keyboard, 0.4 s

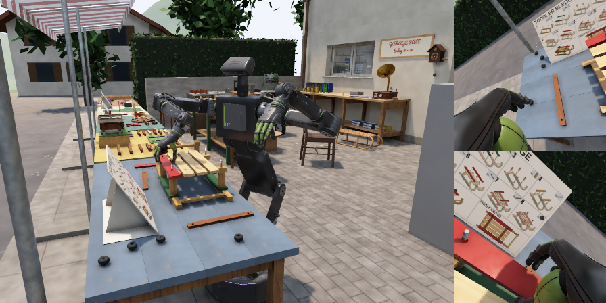R -300 431 1476, -1 100 0, -93 -1 -36, 52, tips 15 13 124, 23 80 126, 7 80 126, -10 40 63, -21 39 59. L 157 281 1271, 0 100 1, 69 0 72, 96, tips 15 12 123, 21 -106 124, 4 -106 125, -13 -107 122, -28 -104 102. Base. Camera 592, 0 25 97, 100 0 0

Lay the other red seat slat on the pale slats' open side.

R> a7 r44 w38 q7 x1 thumb 1 4 0 ring 0 0 2 L> d1
